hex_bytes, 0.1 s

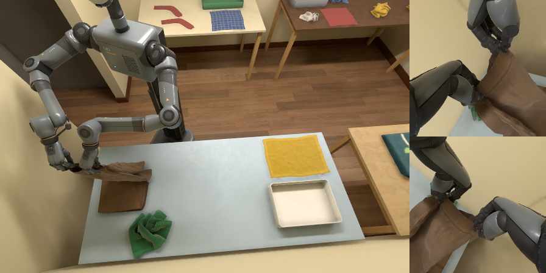R -651 901 327, 10 99 -8, 21 -10 -97, 0, tips 16 46 120, 24 54 124, 6 54 124, -13 50 121. L -536 920 315, 10 99 -7, 39 3 92, 1, tips 15 -35 124, 24 -51 125, 6 -54 127, -13 -48 121. Base. Camera 1329, 0 88 47, 100 0 0

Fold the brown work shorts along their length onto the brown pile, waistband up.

7D28827FC800800800FFF8008008008008008008008008008008008007CD78180B800800800FFF800800800800800800800800800800800800800800800
